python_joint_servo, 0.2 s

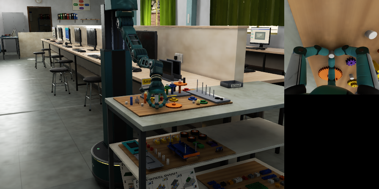R joints 4 48 42 -18 -54 -148, 683 -61 780, 2 4 -100, -87 49 0, 19, tips 0 -18 136, 15 9 136, -16 9 136. Torso joints 612. Base. Camera 2048 -802 1241, -88 42 -24, 43 90 0
arm.servo_j([0.065, 0.837, 0.741, -0.310, -0.947, -2.582])
arm.gripper.move(0.019)
arm.move_thumb(0.000, -0.018, 0.136)
arm.move_index(0.015, 0.009, 0.136)
arm.move_middle(-0.016, 0.009, 0.136)
torso.move(0.612)
base.move(0.000, 0.000, 0.000)

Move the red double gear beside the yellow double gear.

arm.servo_j([0.064, 0.816, 0.819, -0.303, -0.990, -2.598])
arm.gripper.move(0.022)
arm.move_thumb(0.000, -0.019, 0.136)
arm.move_index(0.017, 0.010, 0.135)
arm.move_middle(-0.016, 0.010, 0.136)
base.move(0.000, 0.000, 0.001)
